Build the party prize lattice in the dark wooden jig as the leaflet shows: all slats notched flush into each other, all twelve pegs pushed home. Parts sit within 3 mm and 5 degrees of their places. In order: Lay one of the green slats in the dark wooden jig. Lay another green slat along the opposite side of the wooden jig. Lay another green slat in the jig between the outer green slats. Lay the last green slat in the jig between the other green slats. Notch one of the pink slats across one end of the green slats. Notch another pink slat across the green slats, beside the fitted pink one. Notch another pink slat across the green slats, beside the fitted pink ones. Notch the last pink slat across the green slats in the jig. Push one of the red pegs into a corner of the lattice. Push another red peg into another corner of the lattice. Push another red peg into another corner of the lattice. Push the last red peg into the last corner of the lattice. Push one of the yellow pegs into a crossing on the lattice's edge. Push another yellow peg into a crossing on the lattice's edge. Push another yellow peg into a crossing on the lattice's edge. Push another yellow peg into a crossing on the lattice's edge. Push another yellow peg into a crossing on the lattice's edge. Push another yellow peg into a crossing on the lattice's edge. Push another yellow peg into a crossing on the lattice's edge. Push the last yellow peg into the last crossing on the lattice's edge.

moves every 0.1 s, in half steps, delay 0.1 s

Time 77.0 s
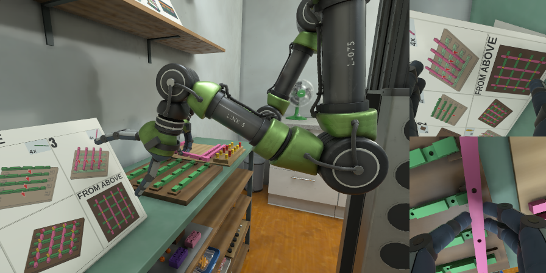C512 R476569480502600504556496583012t500484645i512513647m488513647e564528460 L452545368419556517555583488126t500575645i512426647m488426647e565533344

R504508460500476500500
R503512473500484500500
R504510487
hold
R503500497
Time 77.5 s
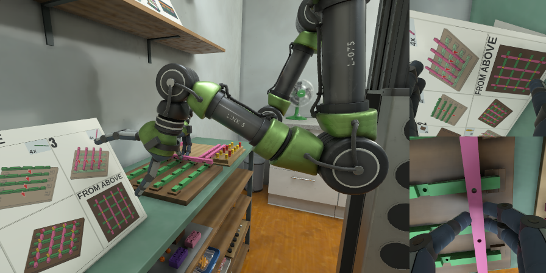C512 R476570472502600504541495591012t500484645i512513647m488513647e563529458 L452545367419556517555583489126t500575645i512426647m488426647e565533344

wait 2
R503500500
R503504503500498500500
R502506504
R502510504
R501512501
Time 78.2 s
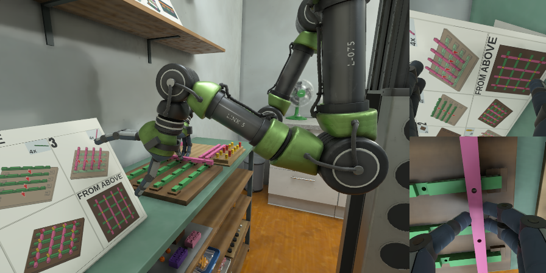C512 R477571472502600504540495592012t500484645i512513647m488513647e564529458 L452545367419556517555583489126t500575645i512426647m488426647e565533344

R501512501
R501512499
R501512499
R501512499
R503512500
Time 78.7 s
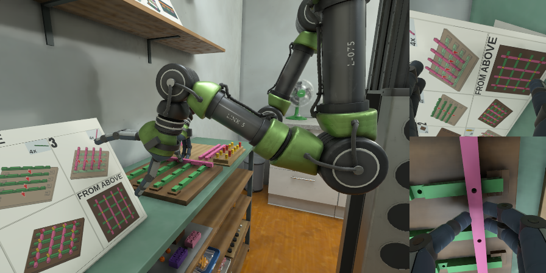C512 R477574472502600504540495592012t500484645i512513647m488513647e564529458 L452545368419556517555583489126t500575645i512426647m488426647e565533344

R503512500
R503512500
R501512499
hold
hold
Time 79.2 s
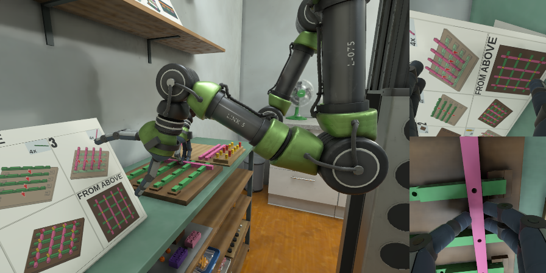C512 R477577472502600504540495592012t500485645i512513647m488513647e564529458 L452545368419556517555583488126t500575645i512426647m488426647e565533344

hold
Rt500503499i500496499m500496499
Rt500499500i500499500m500499500
Rt500498500i500502500m500502500
Rt500497500i500503500m500503500
Rt500497500i500504500m500504500
hold
Rt500499500i500503500m500503500
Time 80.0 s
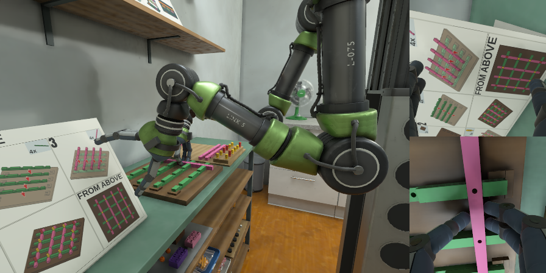C512 R477577472502600504540495592017t500482645i512516647m488516647e564529458 L452545368419557517555583488126t500575645i512426647m488426647e565533344

hold
R501488501
R503468503499502501500
R509458514499510501500
R519464530499524501500
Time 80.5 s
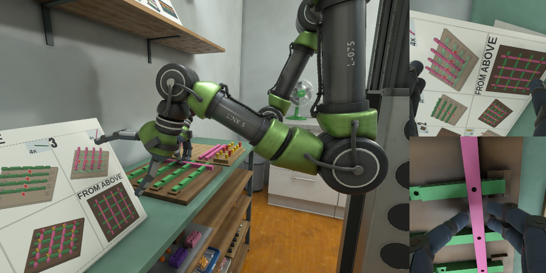C512 R477575472501600504540496591021t500480645i512519647m488519647e564529458 L452545367419556517555583489126t500575645i512426647m488426647e565533344

R528478547500536500500
R533488556500544500500t500499501
R536494562500548500500
R537498563499550501500
R536500565500550503500
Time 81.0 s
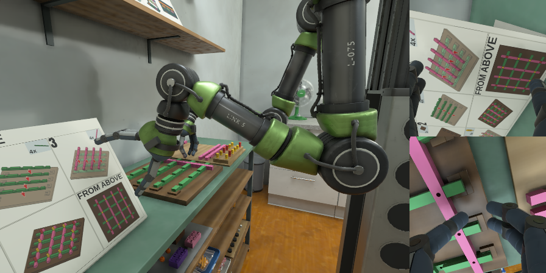C512 R482571483502600503563496577022t500480646i512519647m488519647e569530459 L452545368419556517555583488126t500575645i512426647m488426647e565533344

R536500565500550503500
R536498565501550501500
R537498563500550500500
R537498563500550500500
R536498565501550501500
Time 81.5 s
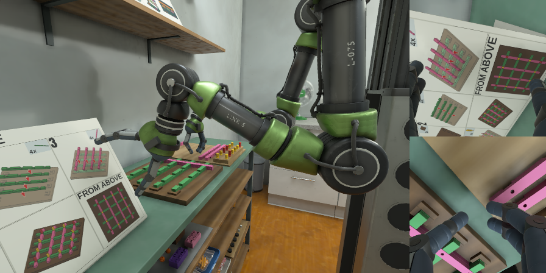C512 R489571496502600501587498550022t500479646i512519647m488519647e575532459 L452545368419556517555583488126t500575645i512426647m488426647e565533344

R536500565501550501500
R537500563501550501500
R537498563500550503500
R537498563500550503500
R535498563501550501500
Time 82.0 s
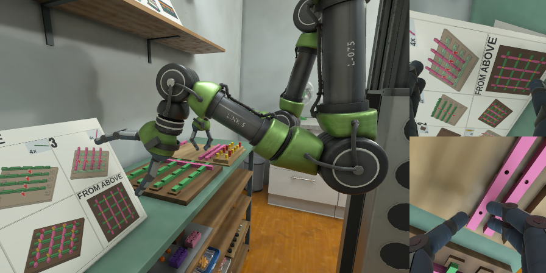C512 R497571510501600501599499516022t500479646i512519647m488519647e579533459 L452545368419556517555583488126t500575645i512426647m488426647e565533344

R536500562500550500500
R536500562500550500500
R537500563501550501500
R534500558501546501500
R531504552501540501500
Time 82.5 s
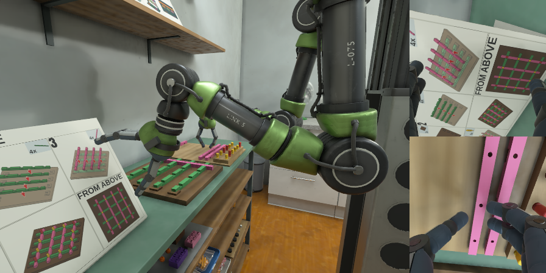C512 R504571523501600500598499480022t500479646i512519647m488519647e581533460 L452545368419556517555583488126t500575645i512426647m488426647e565533344

R525510541501532501500
R517518529500522500500
R511520515500514500500
hold
hold
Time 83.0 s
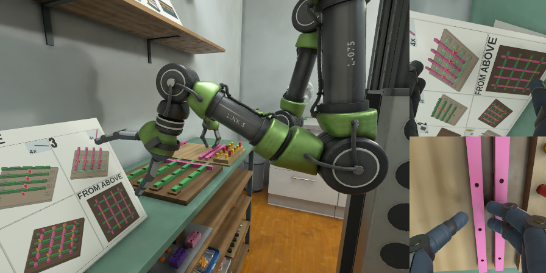C512 R508574530500600500592500461022t500479646i512519647m488519647e582533461 L452545368419556517555583488126t500575645i512426647m488426647e565533344

hold
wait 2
R501502499
R503504497500502500500
R504508498
R504508498
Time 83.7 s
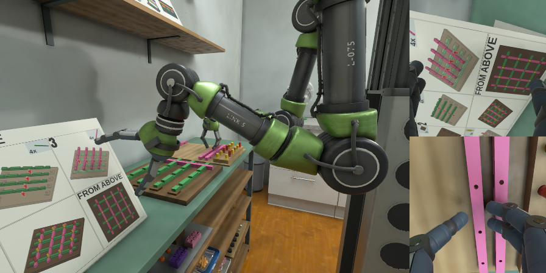C512 R508575530500600500592500461022t500479646i512519647m488519647e582533461 L452545368419556517555583488126t500575645i512426647m488426647e565533344

R501508499
R500508500
R497506500
R493502502
R492498503
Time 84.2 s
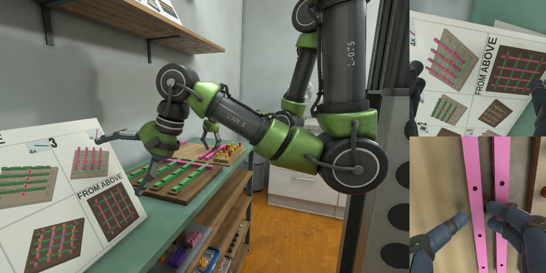C512 R508577530500600500592500460022t500479646i512519647m488519647e582533461 L452545368419556517555583488126t500575645i512426647m488426647e565533344

R490498505
R490498505
R489498503
R489498503
R489498503
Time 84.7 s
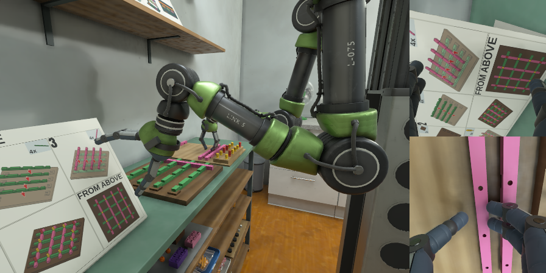C512 R506577531500600500592500460023t500479646i512519647m488519647e581532462 L452545368419556517555583488126t500575645i512426647m488426647e565533344

hold
hold
R504500498
R507502498
R508504497
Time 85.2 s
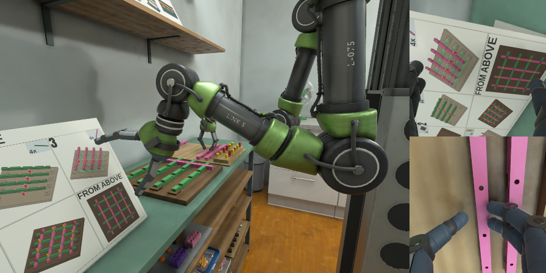C512 R504577532500600500592500460023t500479646i512519647m488519647e580532463 L452545368419556517555583488126t500575645i512426647m488426647e565533344

R505506497
R504508498
R503510497
R504508498
R505506497
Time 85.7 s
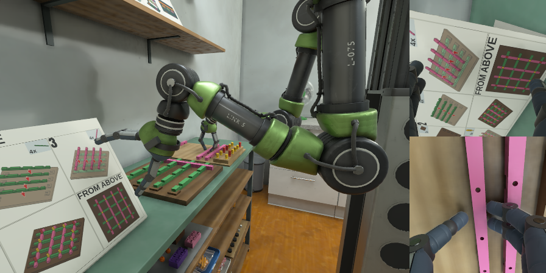C512 R505579531500600500592500460023t500479646i512519647m488519647e581532462 L452545368419556517555583488126t500575645i512426647m488426647e565533344

R505504497
hold
hold
hold
Rt500505500i500495500m500495500
Rt500506500i500494500m500494500
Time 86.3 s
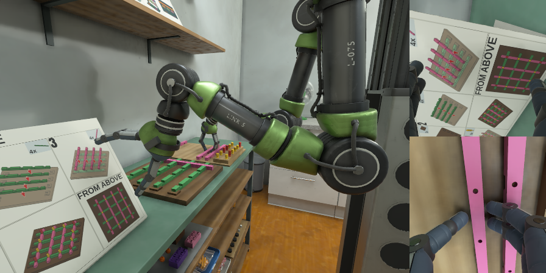C512 R506580531500600500592500460022t500479646i512519647m488519647e581532462 L452545368419556517555583488126t500575645i512426647m488426647e565533344

Rt500506500m500494500
Rt500506500i500494500m500494500
Rt500503499i500498499m500498499
Rt500506497i500495498m500495498
Rt500509496i500493497m500493497
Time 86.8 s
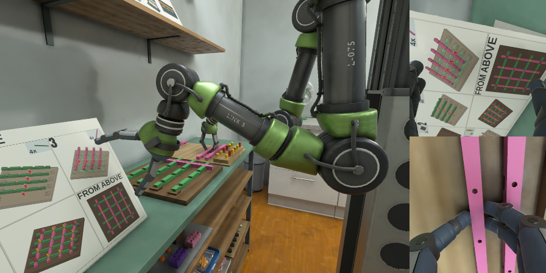C512 R506580531500600500592500460013t500484647i512515647m488514648e581532462 L452545368419556517555583488126t500575645i512426647m488426647e565533344

hold
hold
Ri500493497
R501494499
R501480499
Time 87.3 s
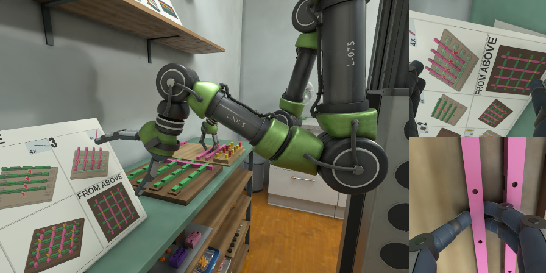C512 R506580531500600500592500460011t500485646i512514647m488514647e581532462 L452545368419556517555583488126t500575645i512426647m488426647e565533344

R500464497500498500500
R493446483500490500500
R485440465500480500500
R474452445500468500500
R468472431501460499500
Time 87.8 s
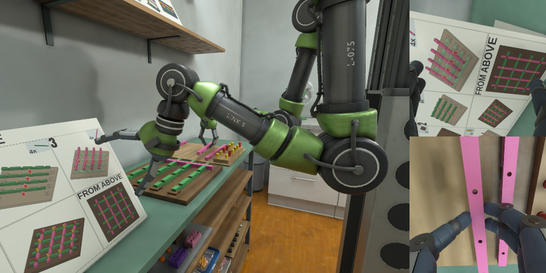C512 R504571528500600500594500466011t500485646i512514647m488514647e581532462 L452545368419556517555583488126t500575645i512426647m488426647e565533344

R465488423501454499500
R463496418501452499500
R463498418499452499500
R465500420499452499500
R463498421499452499500
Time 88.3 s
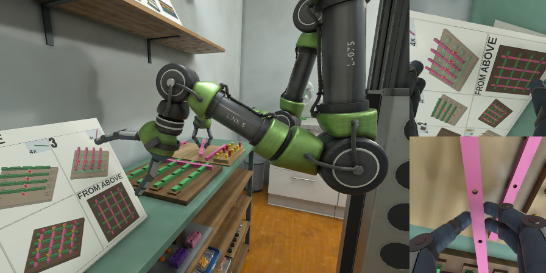C512 R497569512501600501600499498011t500485646i512514647m488514647e580533459 L452545368419556517555583488126t500575645i512426647m488426647e565533344

R463500421500452500500
R462498420500452500500
R463498418500452500500
R463498418499452499500
R462498420499454499500
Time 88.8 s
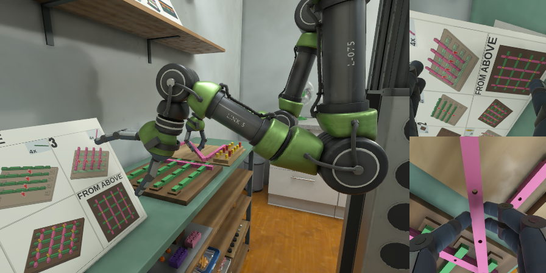C512 R489569495502600502594498533011t500485646i512514647m488514647e577532458 L452545368419556517555583488126t500575645i512426647m488426647e565533344

R462498420499454499500
R465498420499452499500i500493498m500492497
R465498420500452500500
R465498420500452500500
R463500421500452500500
